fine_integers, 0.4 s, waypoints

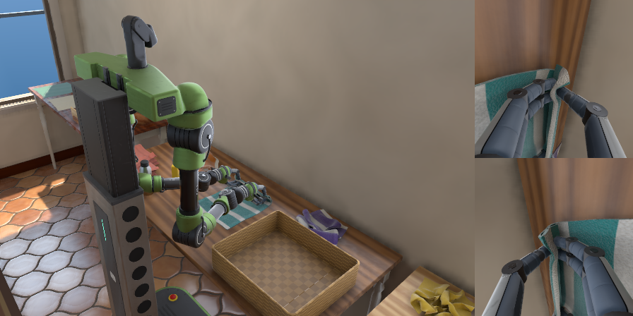R 565 -91 840, 79 0 -61, -61 0 -79, 0, tips 0 -9 146, 12 8 146, -12 8 147. L 565 101 840, 79 0 -61, 61 0 79, 0, tips 0 11 146, 12 -4 147, -12 -4 147. Base. Camera -564 -1196 1920, 57 66 -48, 76 -65 1
56473,-9079,84025,-16763,16739,-8187,0,0,-873,14574,1152,776,14602,-1151,826,14690,56496,10115,84015,16723,16781,8181,0,0,1062,14576,1151,-444,14685,-1152,-444,14662,0,0,0

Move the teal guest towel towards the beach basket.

55530,-9087,83949,-17013,16990,-7921,0,0,1616,13150,1151,-1096,13722,-1152,-1084,13737,55533,10258,83828,17038,17079,7889,0,0,-1572,13125,1152,1565,13649,-1151,1448,13670,2,13,-1
